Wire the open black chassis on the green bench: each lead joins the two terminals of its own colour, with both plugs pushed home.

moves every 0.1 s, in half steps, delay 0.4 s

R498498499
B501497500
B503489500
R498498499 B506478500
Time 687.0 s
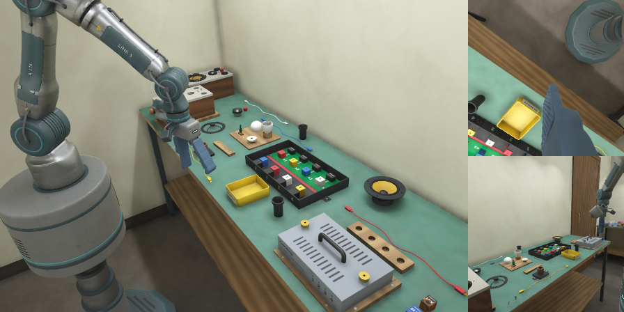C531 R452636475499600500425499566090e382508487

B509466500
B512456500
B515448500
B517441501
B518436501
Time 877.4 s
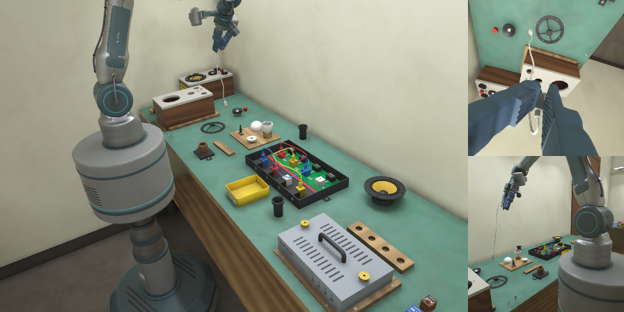C531 R472591631466585539416491446009e412507568

R472502387496470501500
R472506387496472499500
R474510388496474499500
R473516390497476501500
R476522393497480501500
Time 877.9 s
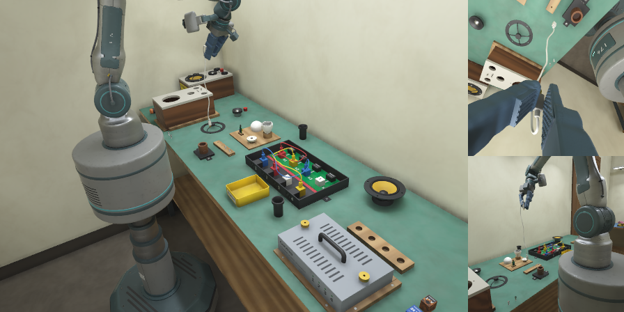C531 R465591602457585528435492425009e407504560

R480530401496484501500
R484534408496486499500
R489538418496488499500
R495540425496492499500
R503544434496494499500
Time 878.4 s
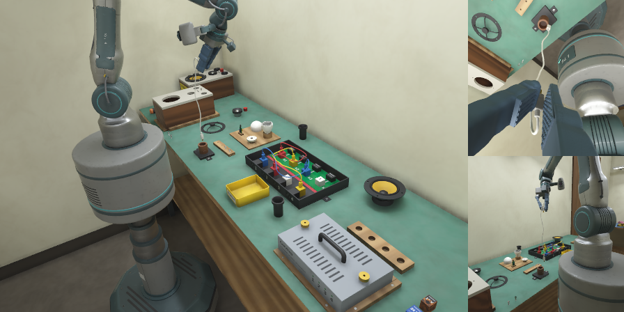C531 R459595575452585520451492413009e403503555

R511544442
R520544452498498499500
R526544458
R535542465
R540540469
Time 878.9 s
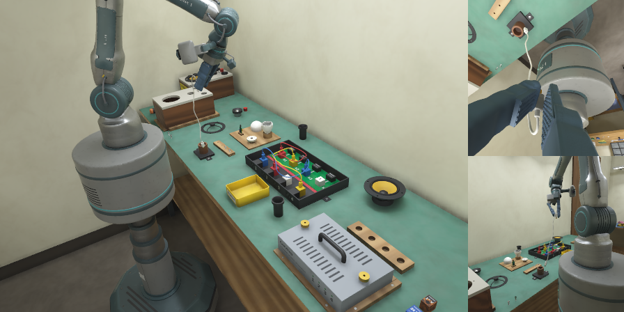C531 R458606555451586515457491410009e407504551

R545540471498502499500
R552542469
R557544468499506497500
R559546467501508498500
R559548467501508498500
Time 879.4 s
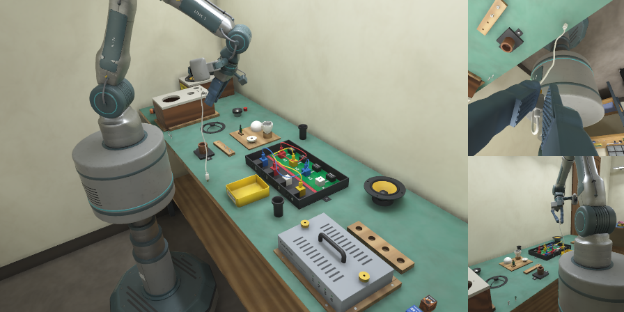C531 R467617546450585515458491410009e420508548

R562550466499510497500
R562554466499512497500
R563558464499516497500
R563562464501518498500
R562564466501520498500
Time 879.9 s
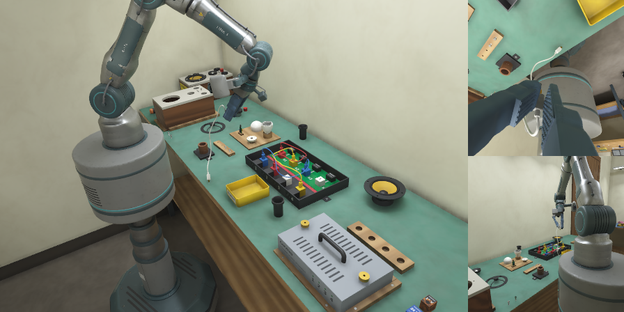C531 R483630538451585518453491412009e437518542

R562564466499522497500
R563562468499524497500
R565562469501524498500
R565562469501522498500
R566564471499518497500
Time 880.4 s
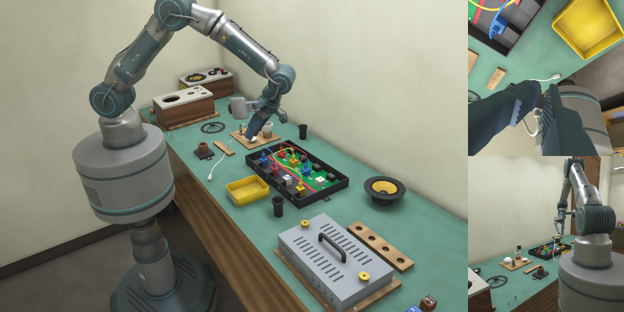C531 R500646529454585525440491421009e453533534

R566562473498514499500
R563560475
R558558477501504498500
R541550484
R523540493
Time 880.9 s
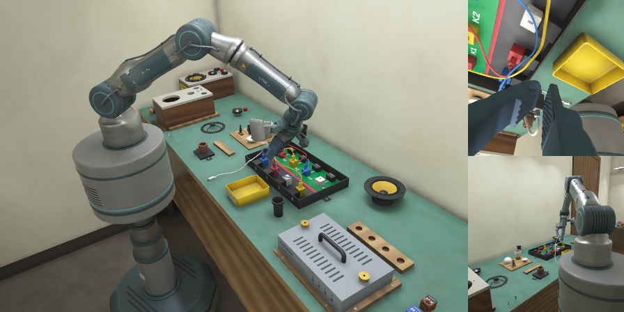C531 R518663521459586532427490433009e466554526

R509520499
hold
hold
hold
hold
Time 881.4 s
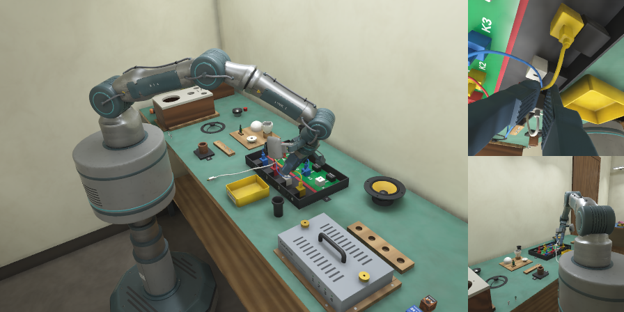C531 R529676517460585534425491435009e474576522

hold
hold
R496496501
hold
hold
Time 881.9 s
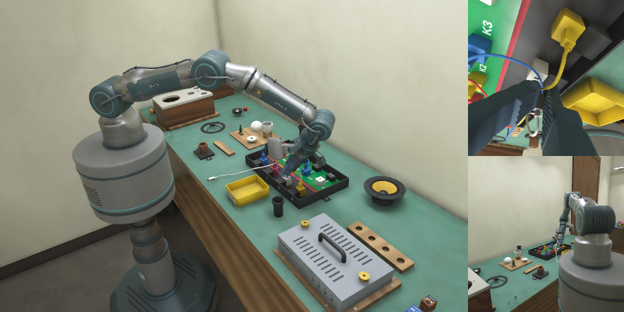C531 R530677517461586533425491435009e474577522

hold
hold
hold
hold
hold
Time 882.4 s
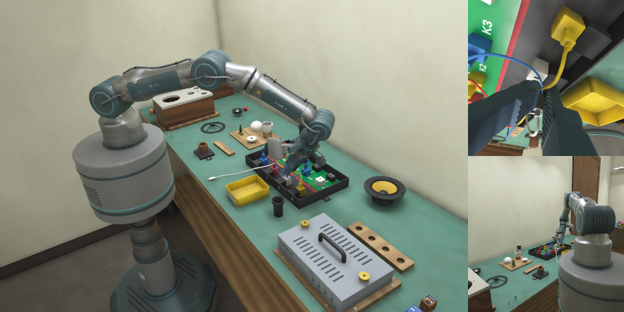C531 R530676517461586533425491435009e474577522

hold
hold
hold
hold
hold
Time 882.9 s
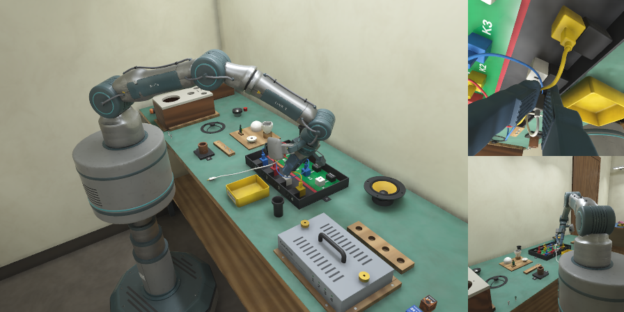C531 R530676517461586533425491435009e474577522

hold
hold
hold
hold
hold
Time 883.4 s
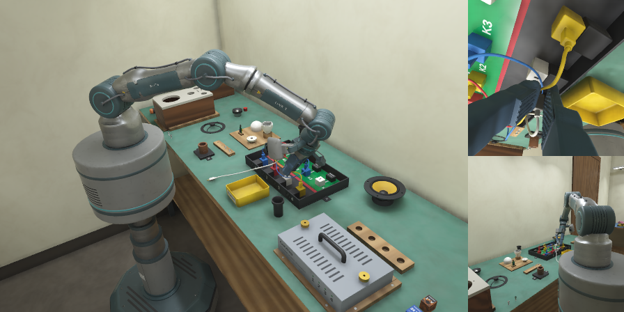C531 R530676517461586533425491435009e474577522

hold
hold
hold
hold
hold
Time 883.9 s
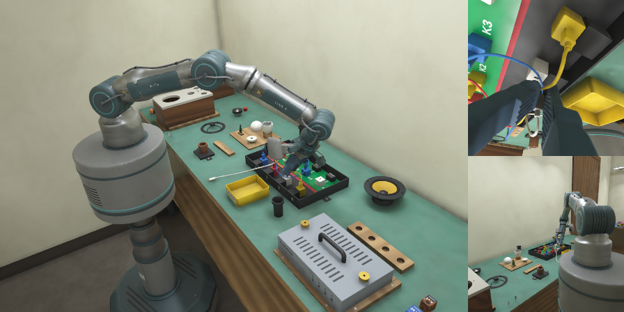C531 R530676517461586533425491435009e474577522

hold
hold
hold
hold
hold
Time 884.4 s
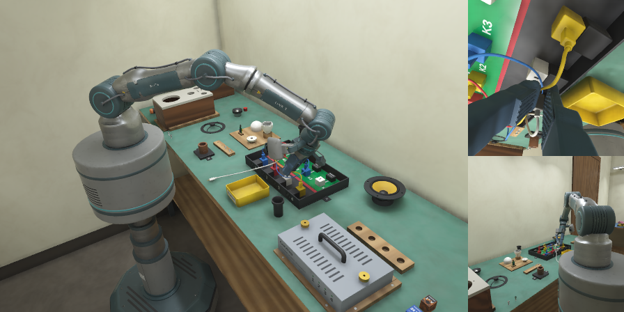C531 R530676517461586533425491435009e474577522

hold
hold
hold
hold
hold
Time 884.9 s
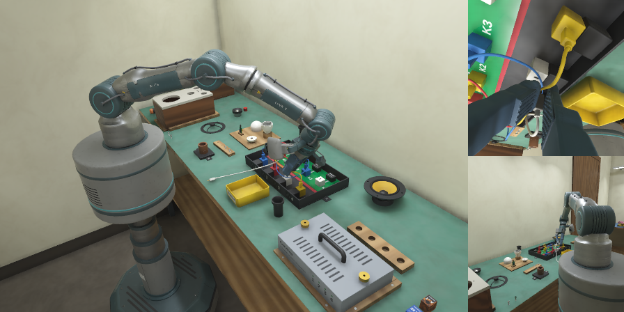C531 R530676517461586533425491435009e474577522

hold
hold
hold
hold
hold
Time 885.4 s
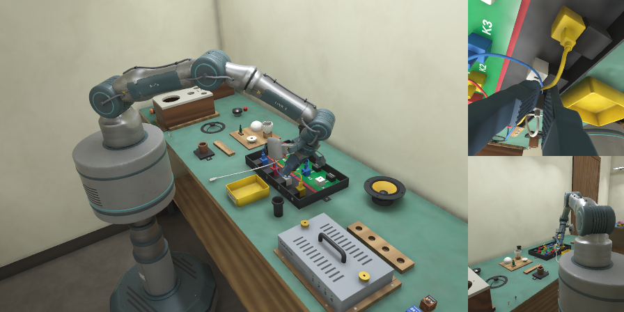C531 R530676517461586533425491435009e474577522

hold
hold
hold
hold
hold
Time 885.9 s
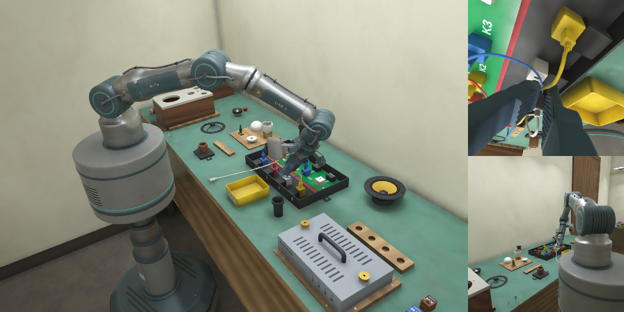C531 R530676517461586533425491435009e474577522

hold
hold
hold
hold
hold
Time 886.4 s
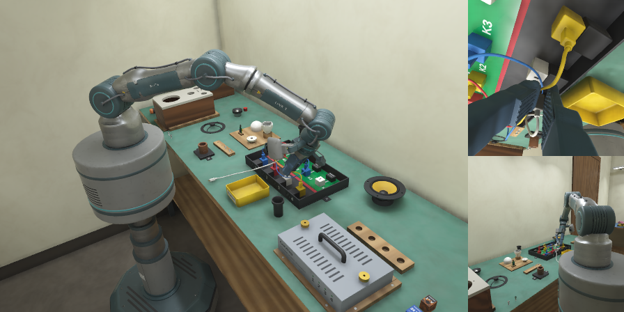C531 R530676517461586533425491435009e474577522

hold
hold
hold
hold
hold
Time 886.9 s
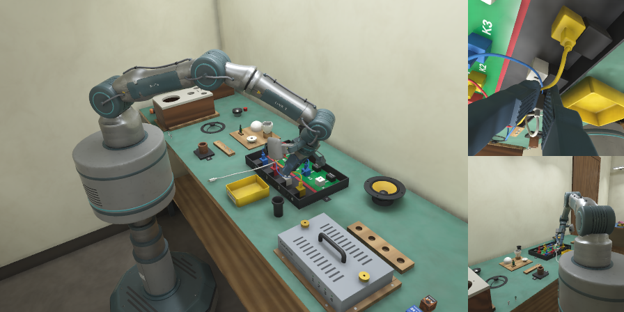C531 R530676517461586533425491435009e474577522

hold
hold
hold
hold
hold
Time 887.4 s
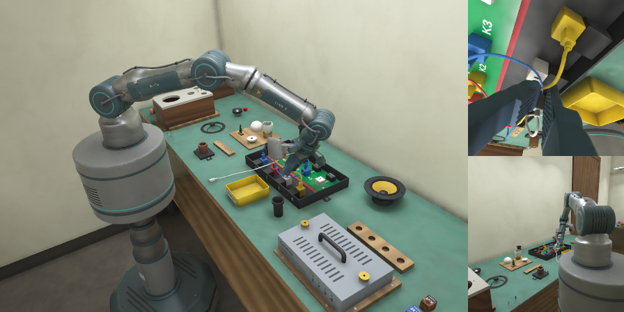C531 R530676517461586533425491435009e474577522

R510496501
R523494499
R532492498
R534492499
R534492499
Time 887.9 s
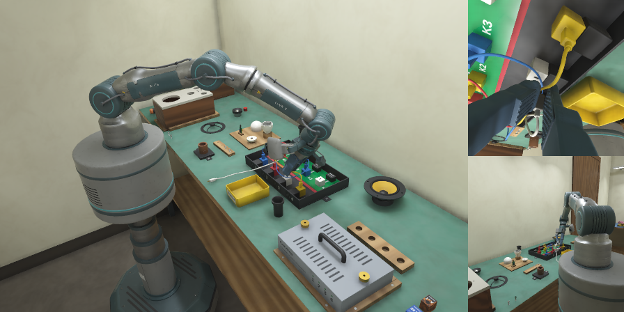C531 R530676517461586533425491435009e474577522

R532492498
R524494497
R511496499e501608504
Re497566501
hold
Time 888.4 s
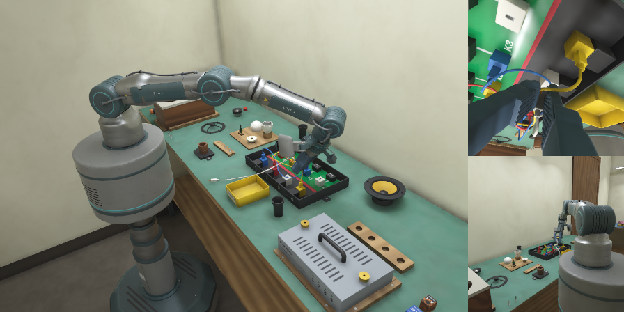C531 R539675516460586533425491435009e477590522

R491496501
hold
hold
hold
hold
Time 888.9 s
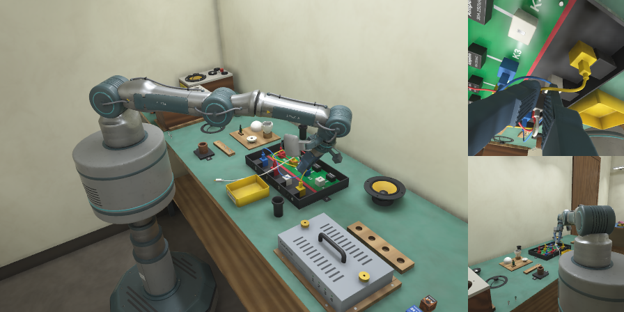C531 R543675516461586533425491435009e478609523

R488496504e502450501
R479498508
R476494509
R481496506
R480498508
R475500513
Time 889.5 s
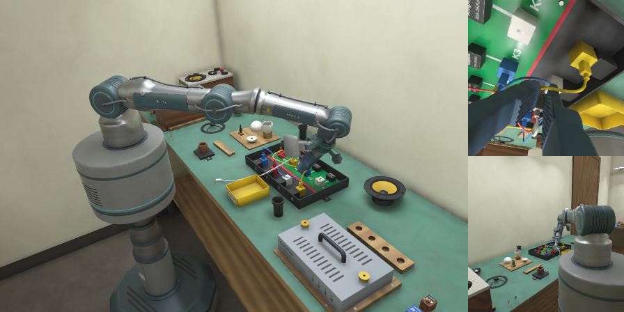C531 R542675517460585534425491435009e478606523

R463504515498500499500
R454508517
R463514511
R477518505
R489522501
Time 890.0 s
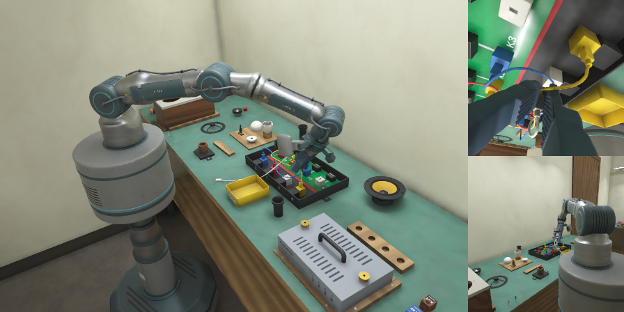C531 R537675519461586534425491435009e477587523

R494520498
R496512499
hold
R494496494
R489496488
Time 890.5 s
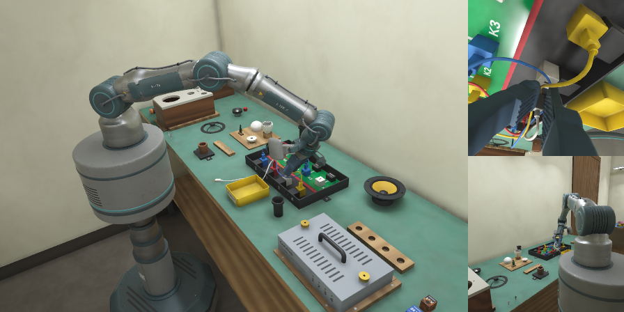C531 R531680521461586533425490435009e475579524

R487496483
R485496482
R485496482
R486498485
R490498491
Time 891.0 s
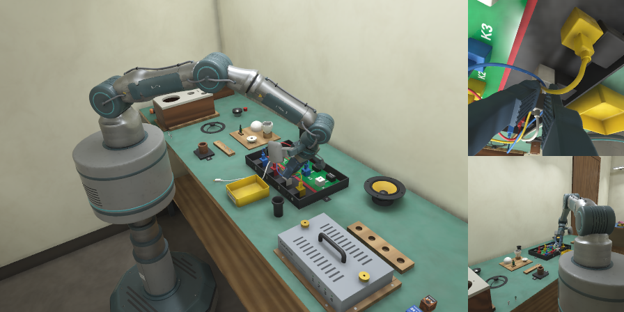C531 R530682519461586533425491435009e475580523

R494496498
R497490501
R499482504
R504476508
R506476513
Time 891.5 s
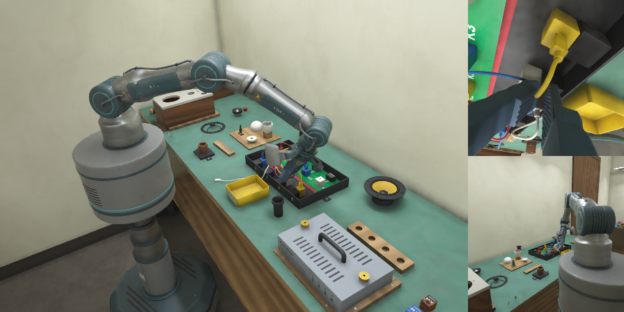C531 R527682515461586533425491435009e474578521

R508480513
R504486512
R502492507
hold
hold
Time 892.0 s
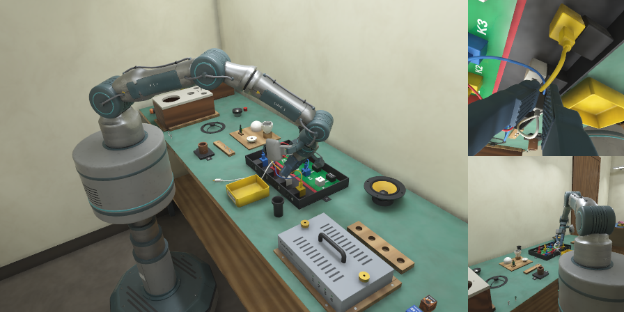C531 R529678517461586533425490435009e474576522

hold
R496506499
R498514499
R497518501
R497516501
R496514501
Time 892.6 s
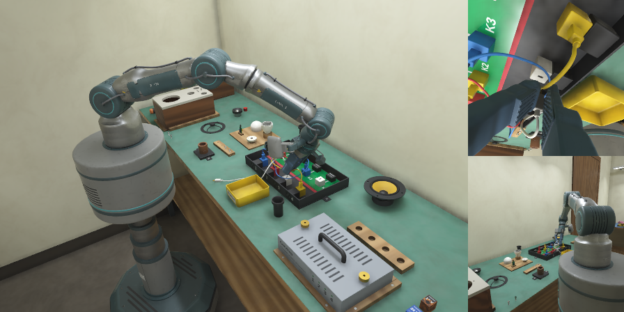C531 R530677519461586533425490435009e474576523

R496510499
R496506499
R496504501
R496506501
hold
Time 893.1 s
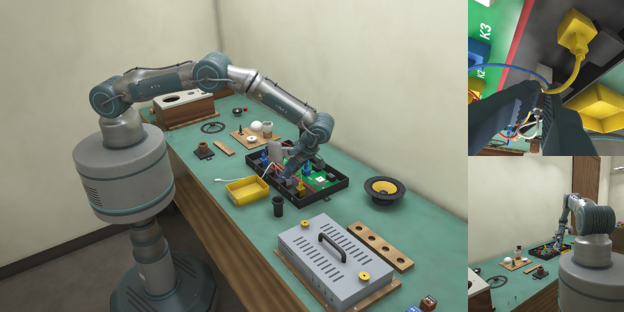C531 R530681519461586533425490435009e475579523

hold
R493496502
R493488502
R496488501
R501492498
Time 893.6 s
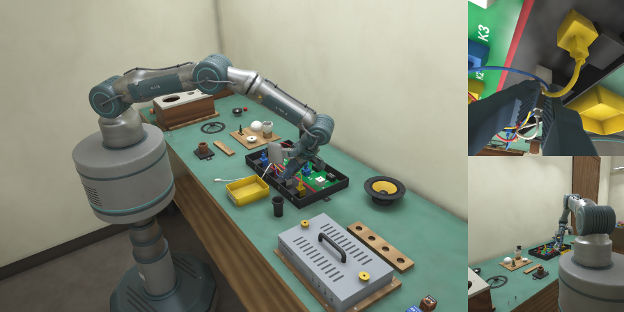C531 R530682518461586533425491435009e475581523

R501500498
R499502497
R496504499
R496504499
R497502501
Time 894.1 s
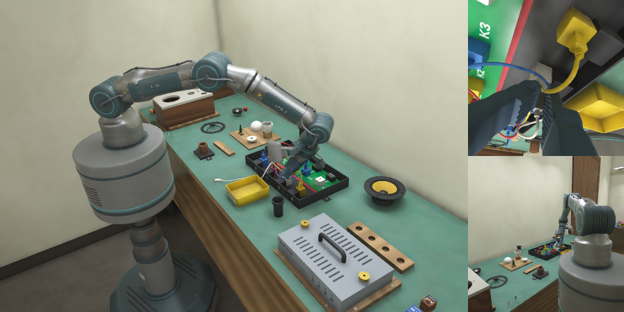C531 R530681519461586533425490435009e475579523

R497502501
hold
hold
R494494500
R493488502
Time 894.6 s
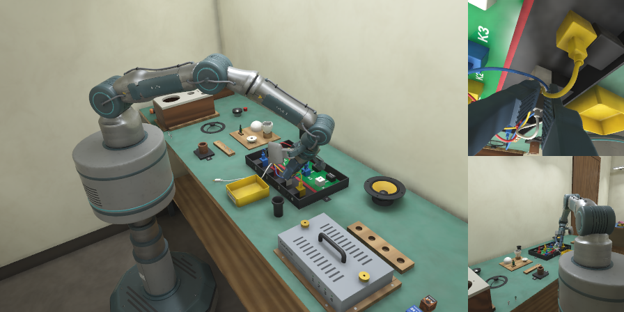C531 R530682518461586533425491435009e475581522

R496488501
R501494498
R501500496
R499502497
R498504499
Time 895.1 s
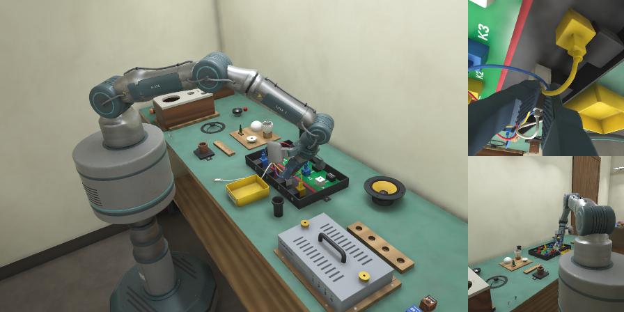C531 R530681518461586533425491435009e475579523

R497504501
R497504501
hold
hold
R493494502
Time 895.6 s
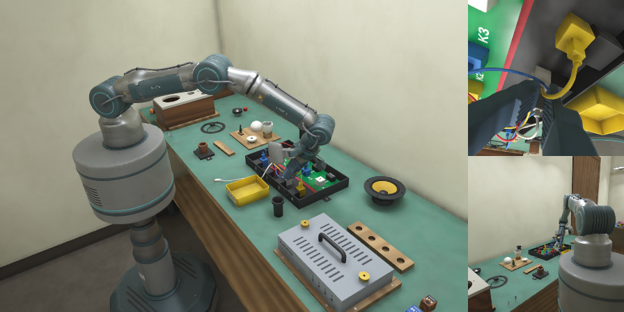C531 R530682518461586533425490435009e475581522

R491488501
R494488504
R496494505
R499500504
R497502501
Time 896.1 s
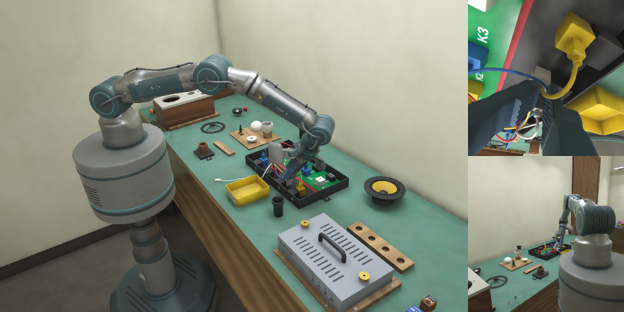C531 R530682518461586533425490435009e475581522

R496504501
R496506501
hold
R498502499
hold
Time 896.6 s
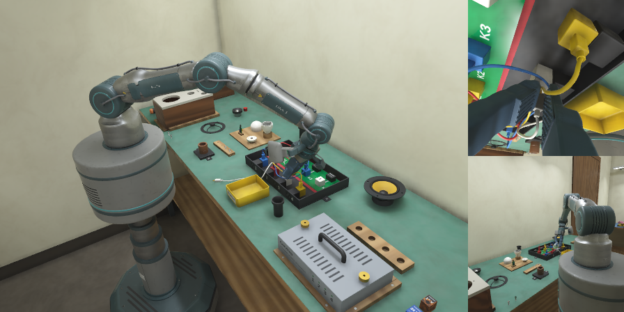C531 R530681519461586533425490435009e475579523

hold
R494494500
R493488502
R497488501
R503494497
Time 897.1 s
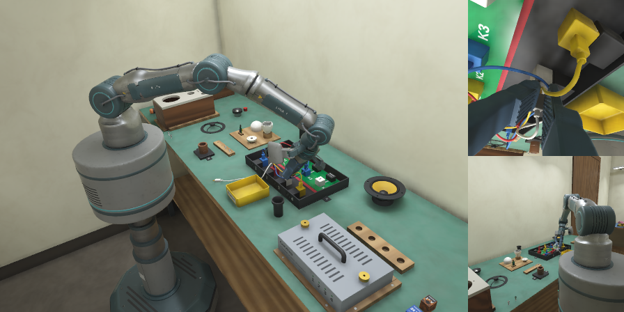C531 R530682519460586533425490435009e475581523

R503500497
R501502498
R498504499
R497504501
R497502501
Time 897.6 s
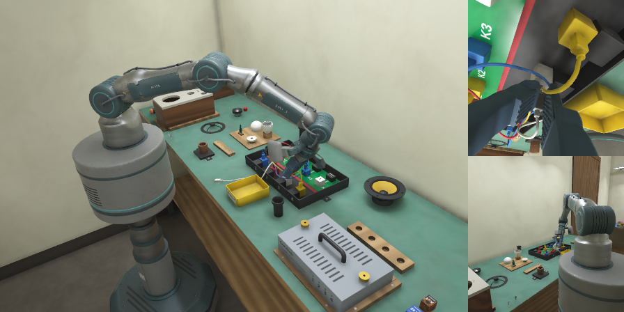C531 R530681518461586533425490435009e475579523

R497502501
hold
hold
hold
R495508503
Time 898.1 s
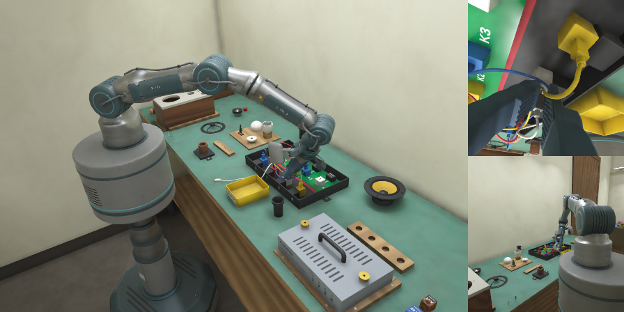C531 R530682518461586533425490435009e476581523

R495516503
R494516504
hold
hold
R493504502502500501500
R491498501506500502510
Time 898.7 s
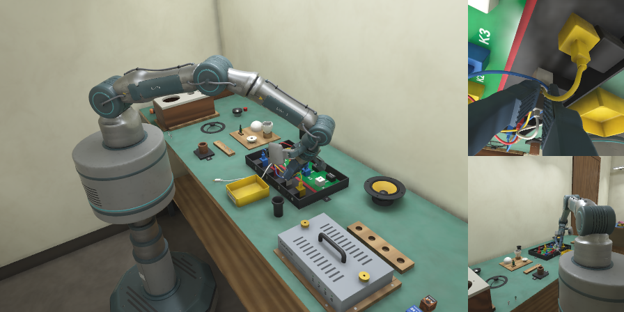C531 R530683518461586533425491435009e476582523

R491496501
hold
hold
R496498501498500499500
R494494500492504493500
R491492501484510484500
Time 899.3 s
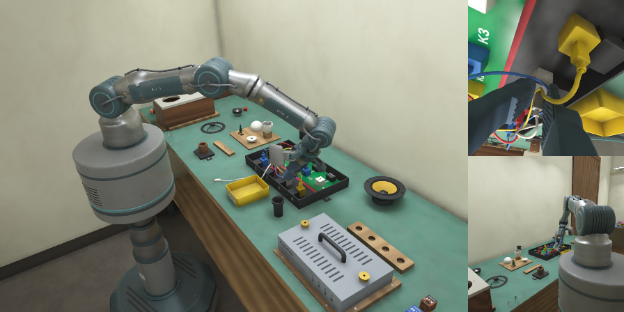C531 R530683518460585535425492435019e476583522

R491488503478514478500
R492490504475516475500
R494490504473518474500
R494492504473516474500
R496494507477514475500
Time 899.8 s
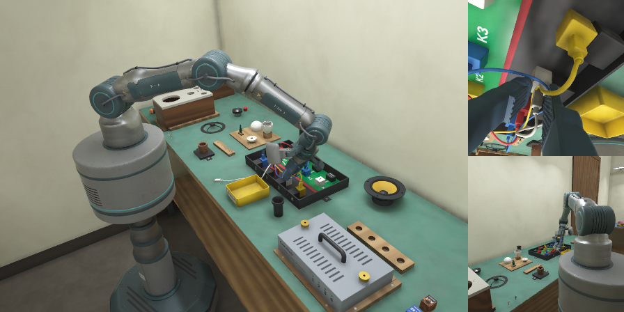C531 R529682519465588532422492438019e474575523

R496496507481512481497
R499496504487508487500
R503496503
hold
hold
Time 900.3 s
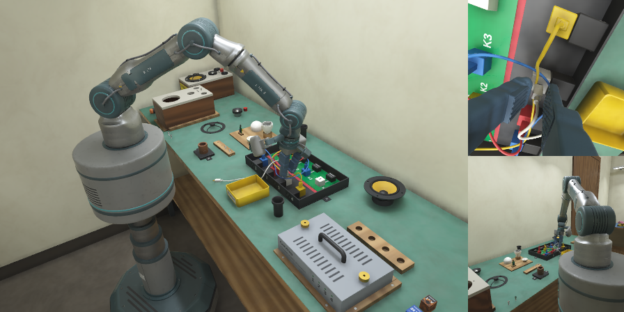C531 R528681520490598514413498451019e466553530

hold
R496498501500500500484
hold
R498496499
hold
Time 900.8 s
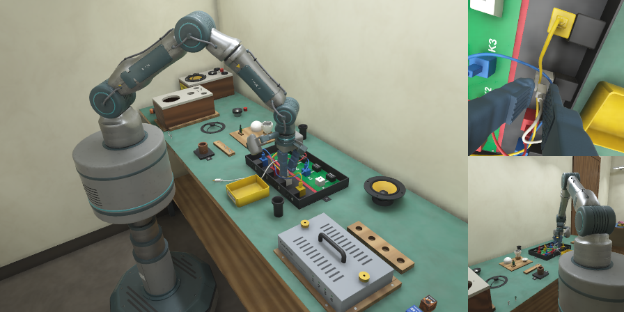C531 R529681521496600509411500454016e465549532

R500498500
R499504502
R499512502
R499518502495500496500
R499524502491500495500
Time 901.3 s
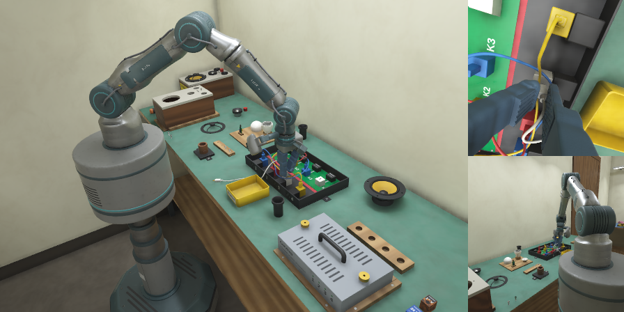C531 R528681521495600509411500454010e465550532

R499526504489500494500
R499528504492500497500
R497530503503500503500
R497532501516500509500
R498532499523500512500
